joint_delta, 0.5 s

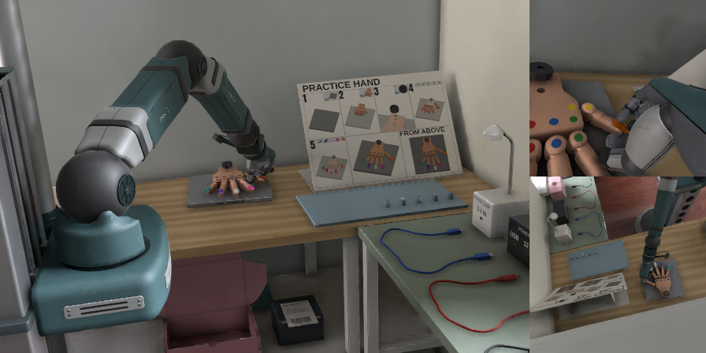R joints -60 61 70 2 26, 412 672 26, -13 31 -94, 77 63 11, 10, tips 18 29 106, 18 65 107, 6 43 74. Torso joints 568. Base. Camera 167 -940 591, 15 93 -32, 98 -18 -6

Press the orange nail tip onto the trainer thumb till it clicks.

R497511492503502502t500500500i499503504m500500500 B500500500
